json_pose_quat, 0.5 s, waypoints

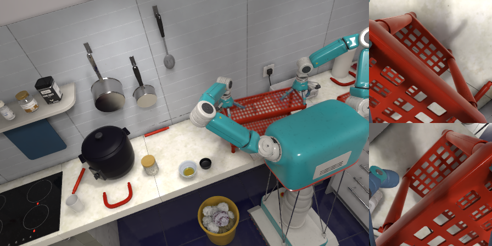R 301 -138 270, 1 2 -100, 23 97 2, 126, tips 0 -49 121, 72 0 121, 0 99 106, -79 0 119. L 395 267 268, -1 -1 -100, 23 97 -2, 126, tips 0 98 105, 72 0 121, 0 -100 105, -78 0 119. Base. Camera -585 718 1297, 70 -14 -70, -35 -92 -17
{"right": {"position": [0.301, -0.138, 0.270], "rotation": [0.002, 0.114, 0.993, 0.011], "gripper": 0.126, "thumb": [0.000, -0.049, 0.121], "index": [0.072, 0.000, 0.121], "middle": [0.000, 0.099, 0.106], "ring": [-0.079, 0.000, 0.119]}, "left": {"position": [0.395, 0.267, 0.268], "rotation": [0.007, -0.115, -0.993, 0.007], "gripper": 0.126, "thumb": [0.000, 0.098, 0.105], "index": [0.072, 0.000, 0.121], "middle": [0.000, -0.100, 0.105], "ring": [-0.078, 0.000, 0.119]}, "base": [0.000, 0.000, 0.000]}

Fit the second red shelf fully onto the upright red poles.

{"right": {"position": [0.293, -0.146, 0.267], "rotation": [0.002, 0.115, 0.993, 0.002], "index": [0.062, 0.000, 0.125], "middle": [0.000, 0.096, 0.108], "ring": [-0.072, 0.000, 0.122]}, "left": {"position": [0.388, 0.259, 0.268], "rotation": [0.007, -0.116, -0.993, -0.001], "thumb": [0.000, 0.098, 0.106], "index": [0.065, 0.000, 0.124], "ring": [-0.070, 0.000, 0.123]}, "base": [-0.001, 0.000, 0.000]}
